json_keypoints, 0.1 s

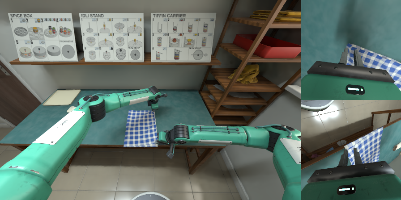R 448 -49 831, 19 47 -86, 3 87 49, 19. L 734 -25 830, 22 0 -98, -96 -18 -21, 20. Base. Head 0 42. Camera 140 -1 1470, 74 0 -67, 0 -100 0
{"right": {"points": [424.9, -106.0, 934.7, 447.6, -66.3, 822.0, 448.7, -32.3, 841.0]}, "left": {"points": [708.5, -24.8, 947.3, 715.2, -28.9, 825.9, 753.3, -21.8, 834.2]}, "base": [0.0, 0.0, 0.000], "head": [0.000, 0.733]}

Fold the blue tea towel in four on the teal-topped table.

{"right": {"points": [426.2, -104.3, 936.7, 449.8, -66.3, 823.7, 448.6, -31.8, 841.8]}, "left": {"points": [706.6, -24.5, 950.8, 712.8, -27.8, 829.1, 753.9, -21.0, 838.5]}}
